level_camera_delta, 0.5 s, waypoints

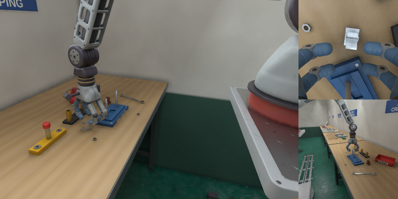R -214 378 646, 1 100 0, -79 0 61, 42, tips 18 -29 131, 18 29 131, -18 29 130, -18 -29 130. Base. Camera 416, 2 40 92, 100 -4 0

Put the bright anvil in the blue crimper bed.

R497527501500519500478t500513500i500488500m500488501r500512501 B500500500
